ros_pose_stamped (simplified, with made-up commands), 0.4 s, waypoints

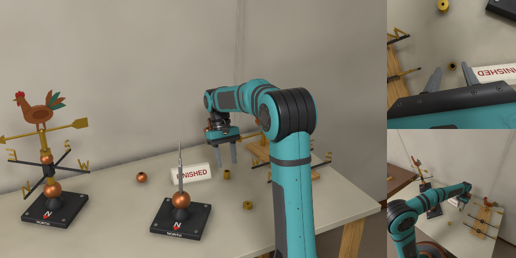R 599 -275 66, -36 13 -92, 34 94 0, 48. Camera -389 770 992, 65 -59 -48, -67 -74 -1
pose: {position: {x: 0.5986, y: -0.2752, z: 0.0659}, orientation: {x: -0.169, y: -0.966, z: -0.034, w: 0.192}}
gripper: {position: 0.0479}

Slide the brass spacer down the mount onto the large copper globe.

pose: {position: {x: 0.5979, y: -0.2752, z: 0.0204}, orientation: {x: -0.169, y: -0.966, z: -0.034, w: 0.192}}
